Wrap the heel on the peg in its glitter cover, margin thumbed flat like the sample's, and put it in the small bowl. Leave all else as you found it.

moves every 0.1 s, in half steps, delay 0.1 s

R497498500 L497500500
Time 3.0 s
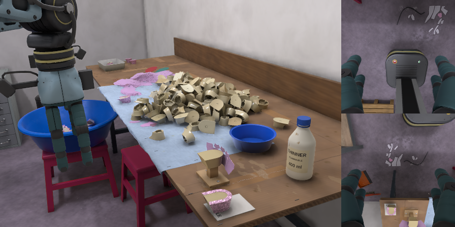C521 R455560376500600500461500592112t519434631i519566631m481566631r481434631e420482312 L422564456500600500539500408111t519566631i519434631m481434631r481566631e346510450

Le502500511
Le500502527
L499498502e500504540
Le501502536
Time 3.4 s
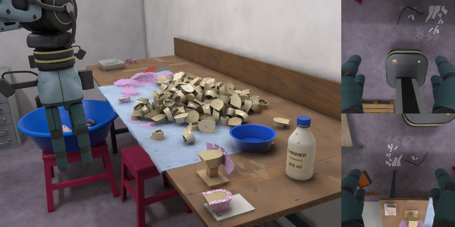C521 R455560375500600500461500592112t519434631i519566631m481566631r481434631e420482311 L422564456500600500539500408111t519566631i519434631m481434631r481566631e346510452

hold
hold
L497500500
hold
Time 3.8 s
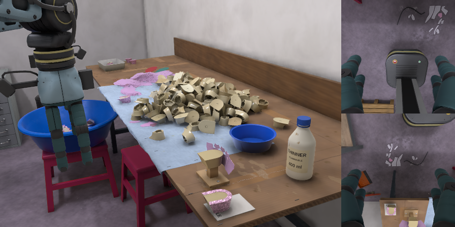C521 R455560376500600500461500592112t519434631i519566631m481566631r481434631e420482311 L423564456500600500539500408111t519566631i519434631m481434631r481566631e346511456

hold
B501500500
B506502500
B515505500
B525508500
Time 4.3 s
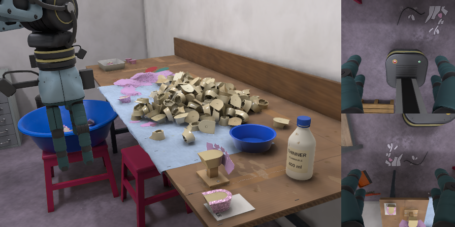C521 R457559377500600500461500592112t519434631i519566631m481566631r481434631e422482313 L424564458500600500539500408111t519566631i519434631m481434631r481566631e348511458

B533511500
B540514500
B547516500
B552517501
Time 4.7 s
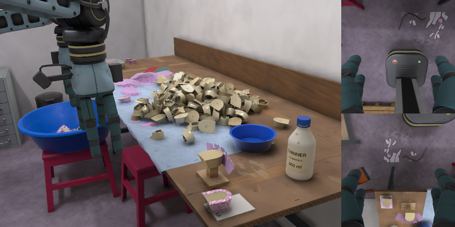C521 R468560387500600500461500592112t519434631i519566631m481566631r481434631e431482321 L435564468500600500539500408111t519566631i519434631m481434631r481566631e357511466

B556518501
B559520500
B561520500
B560520500
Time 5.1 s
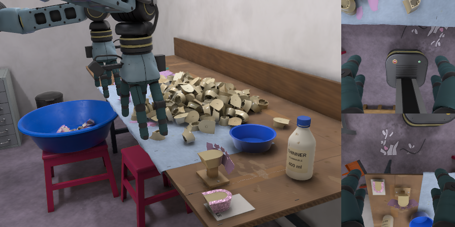C521 R487560403500600500461500592112t519434631i519566631m481566631r481434631e449482337 L454564484500600500539500408111t519566631i519434631m481434631r481566631e375511482

B559519500
B556519500
B552517501
B546516501
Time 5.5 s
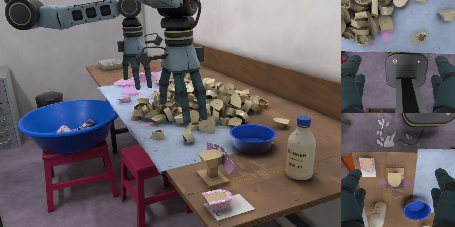C521 R506560420500600500461500592112t519434631i519566631m481566631r481434631e469482354 L474564501500600500539500408111t519566631i519434631m481434631r481566631e395511499

B540513500
B532511500
B524508500
B515505500
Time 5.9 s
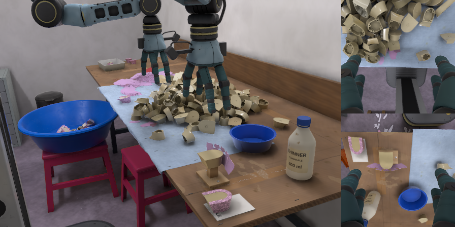C521 R519560432500600500461500592112t519434631i519566631m481566631r481434631e483482366 L486565512500600500539500408111t519566631i519434631m481434631r481566631e408511511

hold
hold
hold
R502522487t500512500i500488500m500488500r500512500 B501500500
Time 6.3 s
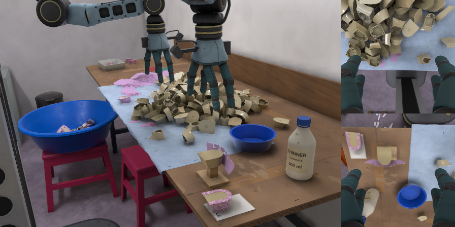C521 R520560433500600500461500592112t519434631i519566631m481566631r481434631e486482369 L488564514500600500539500408111t519566631i519434631m481434631r481566631e411511513

R510546477500502500500
R512572464t500511500i500489500m500489500r500511500
R511580456t500510499i500490499m500490499r500510499
R507578453500502497500t500511500i500490500m500490500r500510500
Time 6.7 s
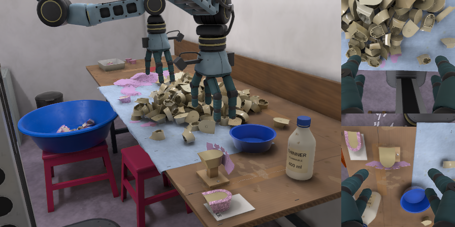C521 R523569428499600500462500592089t519448631i519553632m481553632r481447632e485484369 L488564514500600500539500408111t519566631i519434631m481434631r481566631e411511513

R505568459500502497500t500511500i500489500m500489500r500511500
R505546474t500510500i500489500m500489500r500511500
R502524487t500504500i500496500m500496500r500504500
Rt500504500i500496500m500496500r500504500
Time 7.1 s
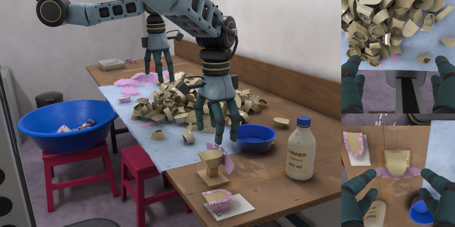C521 R524578423500600500463500593065t519460631i519541631m481541631r481459631e483486370 L488564514500600500539500408111t519566631i519434631m481434631r481566631e411511513

Rt500503500i500496500m500496500r500504500
Rt500512499i500483498m500483498r500517498
Rt500504500i500495500m500495500r500505500
Rt500498500i500501500m500501500r500499500
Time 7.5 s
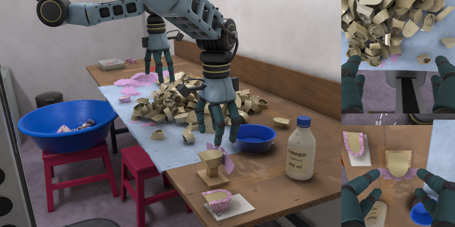C521 R524578423500600500463500593051t519467631i519533631m481533631r481467631e483486370 L488564514500600500539500408111t519566631i519434631m481434631r481566631e411511513

hold
R496498502
R496496502
hold
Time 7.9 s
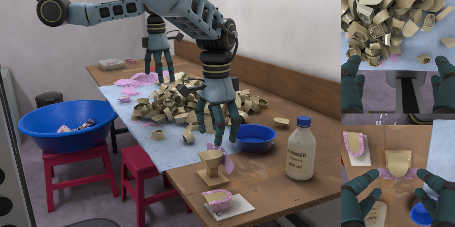C521 R524578423500600500463500593058t519463631i519537631m481537631r481463631e483486370 L488564514500600500539500408111t519566631i519434631m481434631r481566631e411511513

hold
hold
R523508512t500505500i500495500m500495500r500505500
R549520521
R562538527t500505500
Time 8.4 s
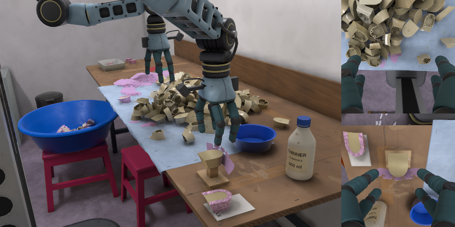C521 R524578423500600500463500593058t519463631i519537631m481537631r481463631e483486370 L488564514500600500539500408111t519566631i519434631m481434631r481566631e411511513

R560552527500500500500i500495499m500495499r500505499
R538566519t500512498i500482496m500482496r500518496
R516570509t500505499i500492499m500492499r500508499
R491554498t500499500i500502500m500502500r500498500
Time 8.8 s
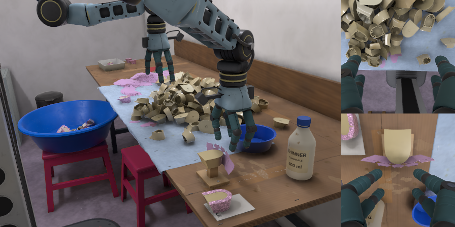C521 R534588427499600500463500593037t519473630i519525630m481525630r481475630e487492385 L488564514500600500539500408111t519566631i519434631m481434631r481566631e411511513

R473534490t500495501i500508502m500508502r500492502
R464514485
R459504485
R458500483i500501500m500501500r500499500
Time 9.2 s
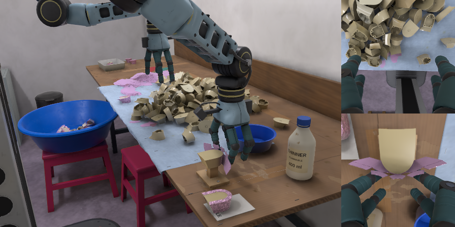C521 R532593426500600500463500593044t519470631i519530631m481530631r481470631e485493385 L488564514500600500539500408111t519566631i519434631m481434631r481566631e411511513

R456500485
R459496485
R461492486
R462490487
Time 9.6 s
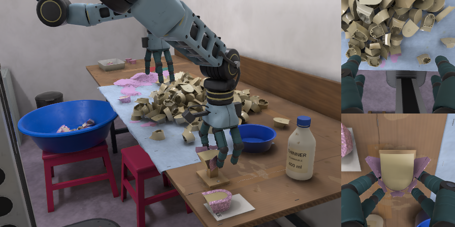C521 R525594424500600500463500593045t519469631i519531631m481531631r481469631e482493379 L488564514500600500539500408111t519566631i519434631m481434631r481566631e411511513

R465490487
R473492492
hold
hold
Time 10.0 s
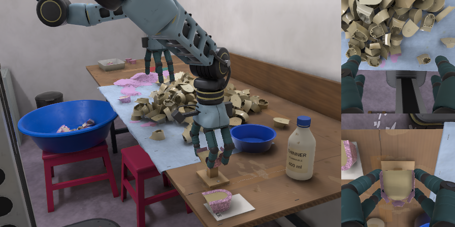C521 R520592421500600500463500593045t519469631i519531631m481531631r481469631e480491374 L488564514500600500539500408111t519566631i519434631m481434631r481566631e411511513

hold
hold
hold
R498492499t500494500i500506500m500506500r500494500
R501484498
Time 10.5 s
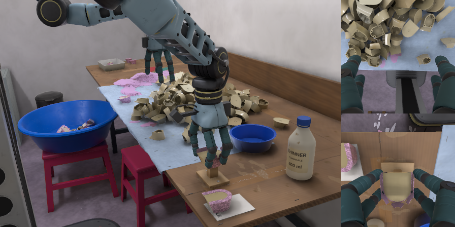C521 R519592421500600500463500593045t519469631i519531631m481531631r481469631e480491374 L488564514500600500539500408111t519566631i519434631m481434631r481566631e411511513

R500474500
R499468502
R494476511
R490486520
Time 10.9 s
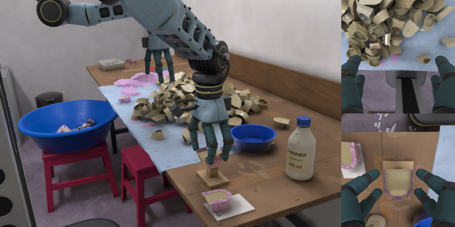C521 R519588421500600500463500593056t519464631i519536631m481536631r481464631e480490372 L488564514500600500539500408111t519566631i519434631m481434631r481566631e411511513

R488496526
R487500528
R489504522
R491508516
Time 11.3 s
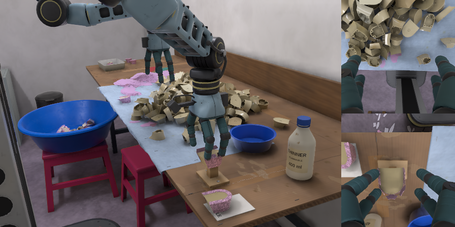C521 R518588425500600500463500593057t519463631i519536631m481536631r481463631e481490373 L488564514500600500539500408111t519566631i519434631m481434631r481566631e411511513

Rt500501500
Rr500502500
R495494504502500501500t500502500i500498500m500498500
R497486500t500505499i500492499m500492499r500508499
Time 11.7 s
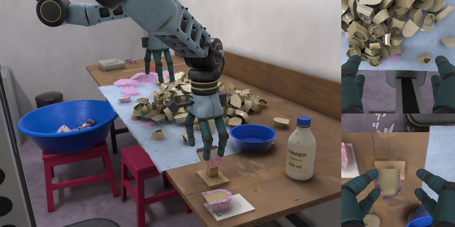C521 R517588426500600500463500593059t519461631i519536631m481536631r481461631e480491374 L488564514500600500539500408111t519566631i519434631m481434631r481566631e411511513

R502486491t500510499i500486498m500486498r500515498
R507490480t500511499i500484498m500484498r500518498
R512496471t500505500i500493499m500493499r500509499
R512500467t500493501i500511501m500511501r500493501
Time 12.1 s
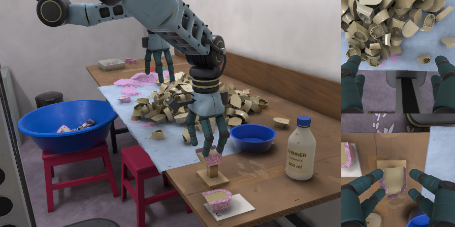C521 R518587424500600500463500593036t519471630i519523630m481523630r481472630e481490372 L488564514500600500539500408111t519566631i519434631m481434631r481566631e411511513

R512502467t500492501r500488501
R512504471m500513501r500490501
R508506473m500509501
R506506475
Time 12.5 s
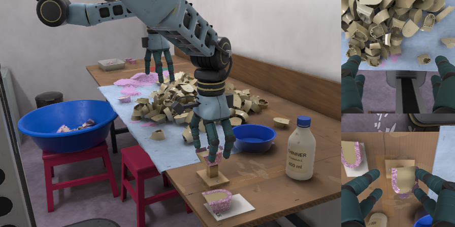C521 R521587419500600501463499593056t519464631i519536631m481539631r481464631e480488370 L488564514500600500539500408111t519566631i519434631m481434631r481566631e411511513

R504508478
R502512484m500497500
R500512487m500493500
Rm500489501
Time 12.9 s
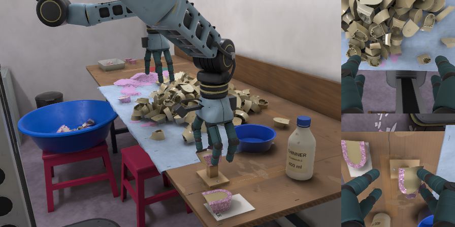C521 R521587417500600502463498593057t519463631i519537631m481547630r481464631e480488369 L488564514500600500539500408111t519566631i519434631m481434631r481566631e411511513

R498500493m500486501
R501492496m500483501
R519490504m500481500
R540492510m500480500
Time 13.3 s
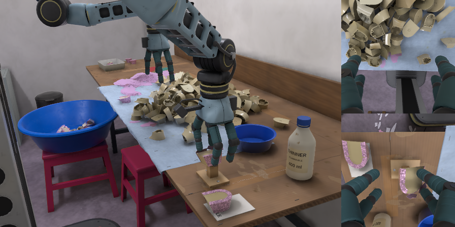C521 R522587416500600502463498593057t519463631i519537631m481539631r481464631e480487369 L488564514500600500539500408111t519566631i519434631m481434631r481566631e412511513

R548498506m500489499
R540500493m500501500
R518502483m500506500
R497502480m500506500
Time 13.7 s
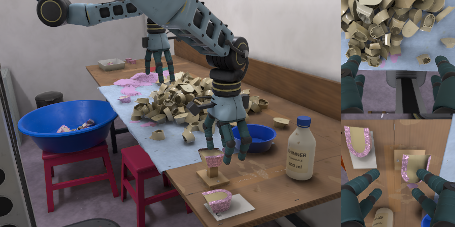C521 R528587416499600501463499593057t519463631i519537631m481533631r481464631e483488372 L488564514500600500539500408111t519566631i519434631m481434631r481566631e412511513

R479504484
R471506488
R473510492m500498501
R482512494
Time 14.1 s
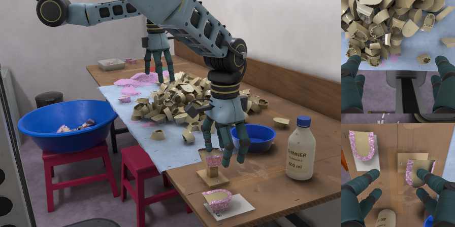C521 R526587414500600501463499593057t519463631i519537631m481539631r481464631e482488371 L488564514500600500539500408111t519566631i519434631m481434631r481566631e411511513

Rm500497501
hold
R496494499
R494486501m500498500
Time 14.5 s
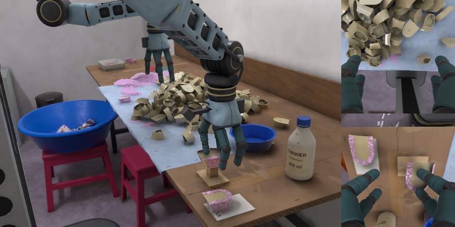C521 R525588414500600501463499593057t519463631i519537631m481538631r481464631e481488370 L488564514500600500539500408111t519566631i519434631m481434631r481566631e411511513

R488486516m500498500
R479490532m500499500
R472496544m500501500
R468498546m500501500
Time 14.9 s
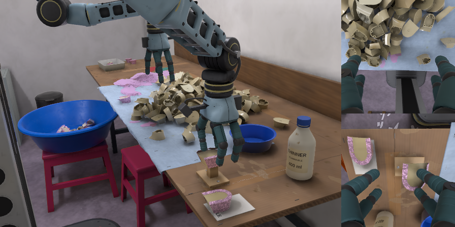C521 R523587416500600500463500593057t519463631i519537631m481535631r481464631e481487369 L488564514500600500539500408111t519566631i519434631m481434631r481566631e411511513

R477504535
R486510519
R494518508
R496524502
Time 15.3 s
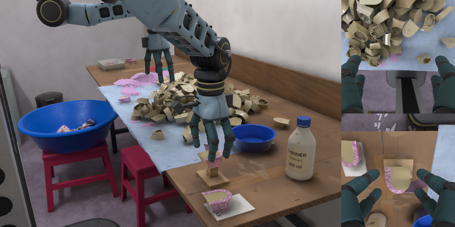C521 R520588421500600500463499593057t519463631i519537631m481536631r481464631e480489371 L488564514500600500539500408111t519566631i519434631m481434631r481566631e411511513

R497528500
R497528500
R497520500
hold
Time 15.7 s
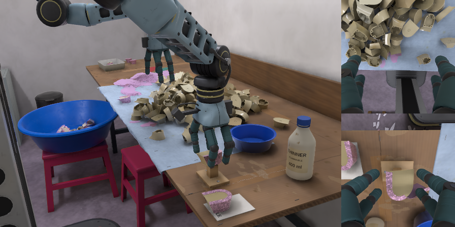C521 R520592422500600501463499593057t519463631i519537631m481539631r481464631e480491374 L488564514500600500539500408111t519566631i519434631m481434631r481566631e411511513

R497508498m500495500
Rm500497500
Rm500499500
hold
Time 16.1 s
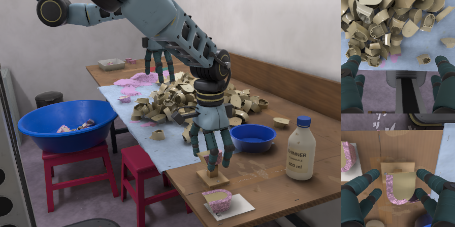C521 R520593421500600501463499593057t519463631i519537631m481536631r481464631e480492375 L488564514500600500539500408111t519566631i519434631m481434631r481566631e411511513

R497492500
R494480498
R491466498e507480480
R493452502
R490452520
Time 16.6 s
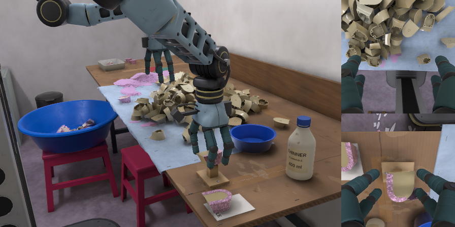C521 R519591421500600500463499593057t519463631i519537631m481536631r481464631e480491373 L488564514500600500539500408111t519566631i519434631m481434631r481566631e411511513

R481466546
R478486556
R482502544
R492512521
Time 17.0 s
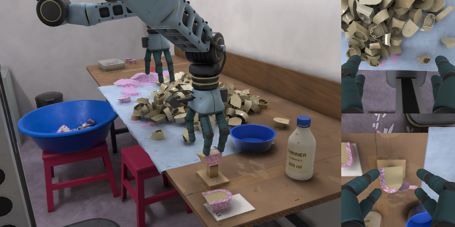C521 R517585426500600501463499593057t519463631i519537631m481536631r481464631e481489372 L488564514500600500539500408111t519566631i519434631m481434631r481566631e411510513

R496514505
R501512496
R500512493
R500508493
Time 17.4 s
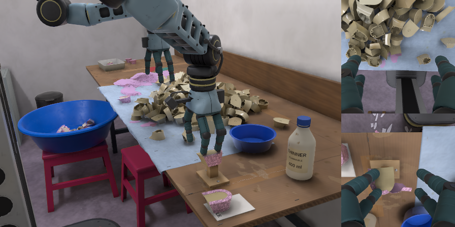C521 R516587429500600500463499593057t519463631i519537631m481536631r481464631e481491375 L488564514500600500539500408111t519566631i519434631m481434631r481566631e411510513

hold
R500496497
R501482498
R519468492
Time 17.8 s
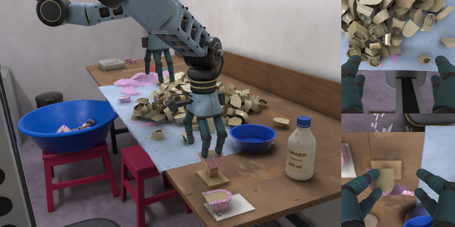C521 R517588428500600500463500593057t519463631i519537631m481536631r481464631e481491375 L488564514500600500539500408111t519566631i519434631m481434631r481566631e411510513

R543456479
R551460475
R538472483
R519486492
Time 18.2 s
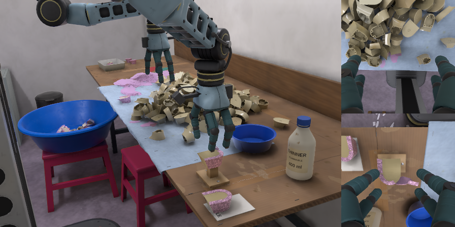C521 R522583425500600501463499593057t519463631i519537631m481536631r481464631e483488373 L488564514500600500539500408111t519566631i519434631m481434631r481566631e411510513

hold
hold
hold
R524504508t500505500i500495500m500495500r500505500
R548510516
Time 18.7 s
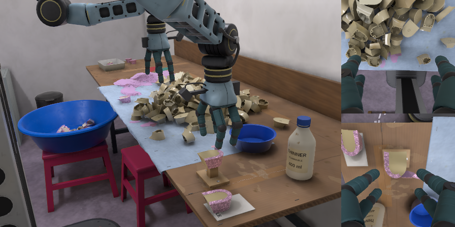C521 R524581424500600500463499593057t519464631i519537631m481536631r481464631e483488373 L488564514500600500539500408111t519566631i519434631m481434631r481566631e411510513

R562524521t500505500i500495500m500495500r500505500
R557540520t500504499i500494499m500494499r500506499
R538554513t500510498i500484497m500484497r500516497
R516560505t500501500i500499500m500499500r500501500
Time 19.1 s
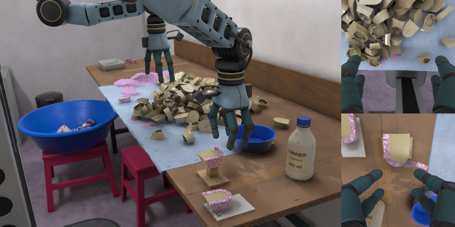C521 R533585427499600501463499593046t519469631i519531631m481531631r481469631e486490380 L488564514500600500539500408111t519566631i519434631m481434631r481566631e411510513

R488550496t500498501i500503501r500497501
R470532490m500507501
R459514485
R456504482
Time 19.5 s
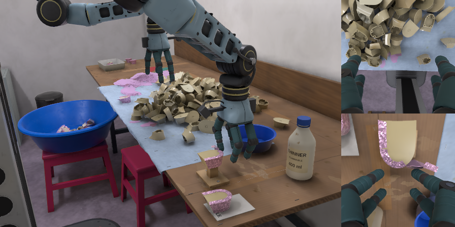C521 R534593427499600500463499593043t519470631i519529631m481529631r481471631e486493387 L488564514500600500539500408111t519566631i519434631m481434631r481566631e411510513

R456500482
R456498485
R459496485
R461494486
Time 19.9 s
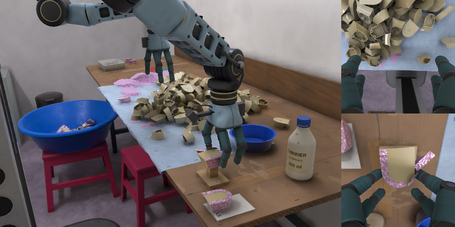C521 R527594424500600500463500593045t519470631i519531631m481530631r481469631e483493381 L488564514500600500539500408111t519566631i519434631m481434631r481566631e411510513

R461492486
R465492487
R474494491
hold
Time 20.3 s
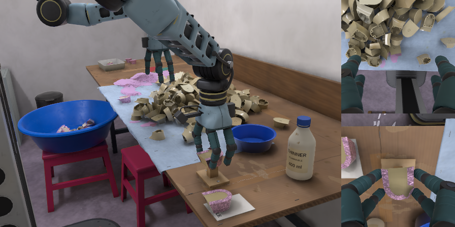C521 R521593422500600500463500593045t519470631i519531631m481530631r481469631e480492375 L488564514500600500539500408111t519566631i519434631m481434631r481566631e411510513

R493498500
hold
hold
hold
R499490502500494500500t500498500i500502500m500502500r500498500
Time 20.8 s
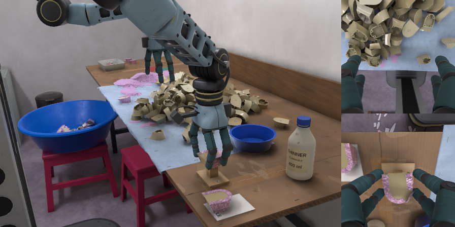C521 R519593421500600500463499593045t519470631i519531631m481530631r481469631e480491374 L488564514500600500539500408111t519566631i519434631m481434631r481566631e411510513

R500484500500490500500
R500474500
R500468500
R499474502
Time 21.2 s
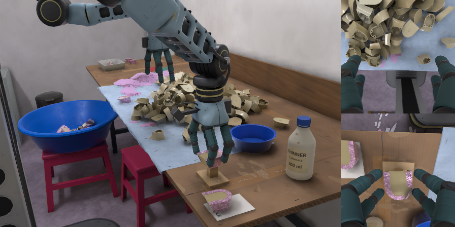C521 R519590421500600500459499591048t519468631i519532631m481532631r481468631e480490373 L488564514500600500539500408111t519566631i519434631m481434631r481566631e411510513

hold
hold
hold
hold
Rt500512500i500488500m500488500r500512500
